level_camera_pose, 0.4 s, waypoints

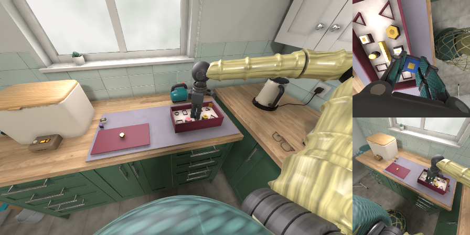R 111 431 511, 1 100 -1, -30 0 -95, 33. Base. Head -20 42. Camera 582, 0 67 74, 100 0 0
R528608378501600499470500405033 B500500500 E500500

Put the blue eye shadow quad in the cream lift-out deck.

R508610382500600500517500402023
